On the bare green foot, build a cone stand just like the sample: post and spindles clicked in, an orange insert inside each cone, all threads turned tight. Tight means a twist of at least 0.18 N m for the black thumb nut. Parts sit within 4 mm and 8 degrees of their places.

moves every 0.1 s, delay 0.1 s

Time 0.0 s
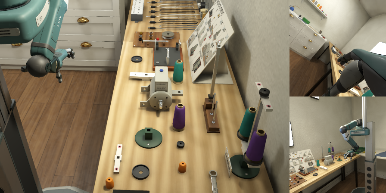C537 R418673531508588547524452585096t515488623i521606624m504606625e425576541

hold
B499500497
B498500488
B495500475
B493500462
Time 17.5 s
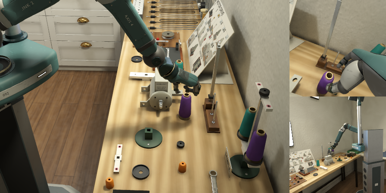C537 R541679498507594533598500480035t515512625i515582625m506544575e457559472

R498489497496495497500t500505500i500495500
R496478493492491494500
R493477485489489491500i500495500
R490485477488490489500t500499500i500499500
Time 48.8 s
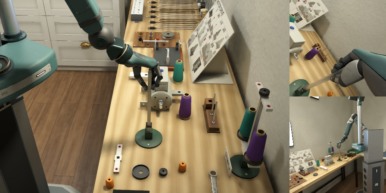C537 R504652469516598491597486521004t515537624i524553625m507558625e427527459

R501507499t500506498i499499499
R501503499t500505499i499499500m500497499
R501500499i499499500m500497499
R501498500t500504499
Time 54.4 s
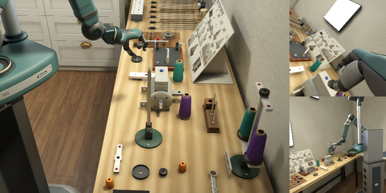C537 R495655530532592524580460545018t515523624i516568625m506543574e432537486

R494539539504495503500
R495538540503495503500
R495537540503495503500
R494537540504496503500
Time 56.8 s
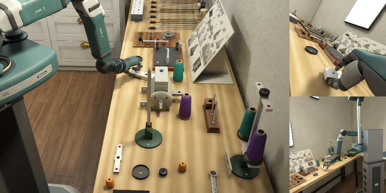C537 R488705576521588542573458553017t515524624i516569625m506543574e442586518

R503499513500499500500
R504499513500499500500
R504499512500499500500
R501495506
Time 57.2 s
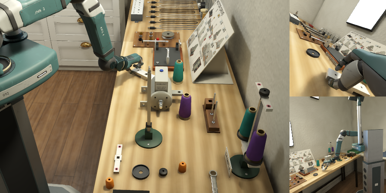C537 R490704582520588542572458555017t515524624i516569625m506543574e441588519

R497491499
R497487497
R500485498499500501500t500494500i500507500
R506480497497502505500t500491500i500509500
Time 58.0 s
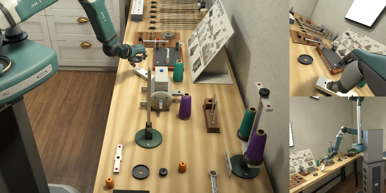C537 R497691576508594533583475550030t515516624i516578625m506543574e442572512

R523507485491507514500
R517513489491506513500
R513516491493505511500
R508511495496503507500
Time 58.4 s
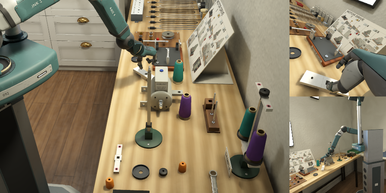C537 R504695571494597522590495544030t515516624i516578625m506543574e445575510

hold
hold
hold
R498510497
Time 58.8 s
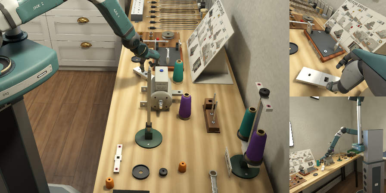C537 R505697571491598520591500542030t515515624i516578625m506543574e446576510

R496520496
R496523497
R498519500500499500500
R499511500
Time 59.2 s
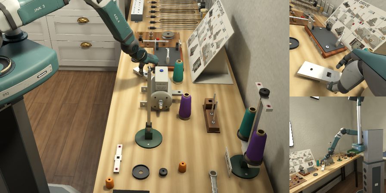C537 R504705570491598520591500542030t515515624i516578625m506543574e447582511

R500504500
R500500499500500500500
Rt500506500i500495500
hold
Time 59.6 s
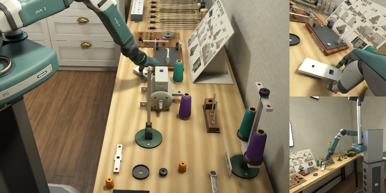C537 R504707570491598520590500543030t515516624i516578625m506543574e447583511

R500500500t500506500
Rt500505500i500496500
Rt500504500i500496500
Rt499500500i499500500
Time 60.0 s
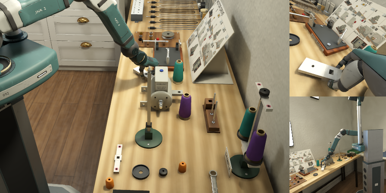C537 R504707570491598520590500543021t515522625i516573625m506543574e447583511

Rt500507498i500493498m500500499
Rt501515496i502485496m500500497
R500499500t502521495i503480495
R500495500m500500497
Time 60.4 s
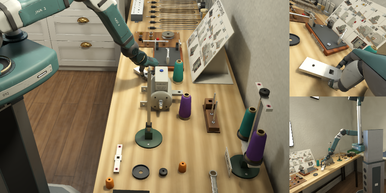C537 R504707570491598520590500543019t515524624i516571625m506544572e447583511

R500490500t501520495i502481495m500500497
R500483500i502480495m500500497
R500478500m500500497
R500478500m500500497
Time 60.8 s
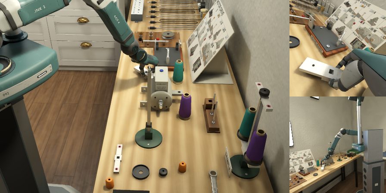C537 R504700570491598520590500543018t515524624i516571625m506544568e446578510

R499482500
R500489500m500500497
hold
hold
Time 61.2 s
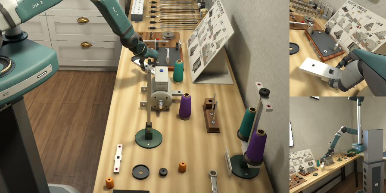C537 R504696570491598520590500543018t515524624i516571625m506544564e445574509

Rm500501498
R499497500
R499484500
R499469500
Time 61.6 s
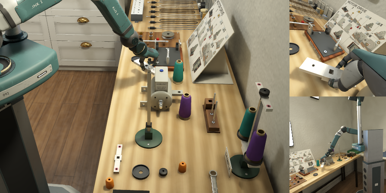C537 R504693570491598520590500543018t515524624i516571625m506545563e445572509

R499456499
R498449496
R497448487500502500500
R495451477500503501500
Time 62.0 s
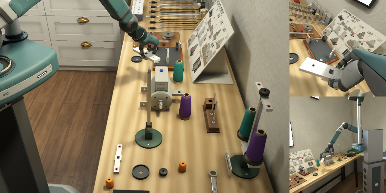C537 R503670566491598520591500541018t515524624i516571625m506545563e439556503

R496457467500505501500
R497463460500506500500
R498467456500507500500
R498468454500507501500
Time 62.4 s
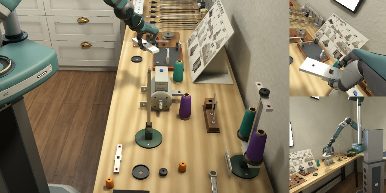C537 R502656551493597522594499534018t515524624i516571625m506545563e433541491

R499470453500507501500
R500470452500508500500
R500471451500508500500
R500472451500509501500
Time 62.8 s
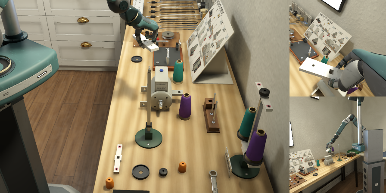C537 R502643532496597523597499523018t515524624i516571625m506545563e424530479

R500473450500509501500
R501473449500510501500
R501474448500510501500
R501476448500510500500
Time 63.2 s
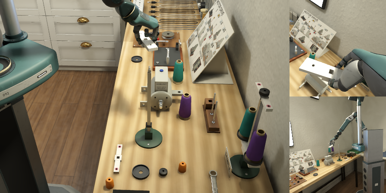C537 R502632511498597523600500509018t515524624i516571625m506545563e414522468

R502477447500511500500
R502478446500511500500
R502481445499512501500
R501483444500512501500
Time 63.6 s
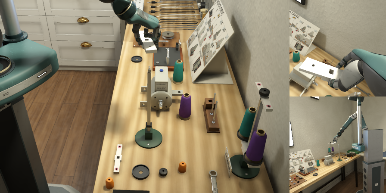C537 R503622487502597523599500490018t515524624i516571625m506545563e405519460

R501489443500513500500
R502495444500513500500
R502506456500510500500
R502516471499506500500
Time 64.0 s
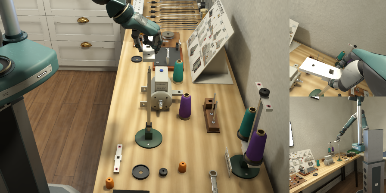C537 R504621469506597523597500475018t515524624i516571625m506545563e401518457

R501514485499503500500
hold
R500500497t502520495
hold
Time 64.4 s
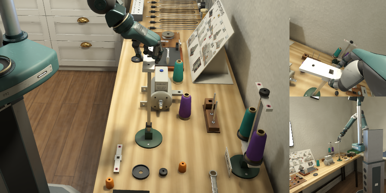C537 R504624466507597523596500473018t515524624i516571625m506545563e404518456

hold
hold
R500505500
R500510500
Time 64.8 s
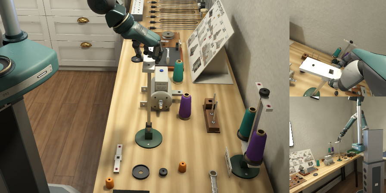C537 R504626465507597523596500473018t516524624i516571625m506545563e404518456

R501512500
R501511500
R499512499
R499511499
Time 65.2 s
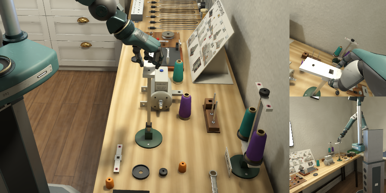C537 R504630465507597522596500473018t516524624i516571625m506545563e408519456

R500508500
R500504501
hold
hold
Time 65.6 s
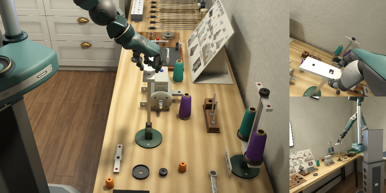C537 R504632465507597523596500473018t516524624i516571625m506545563e410520456

R499501500
R499501499
R500501499
R501500499
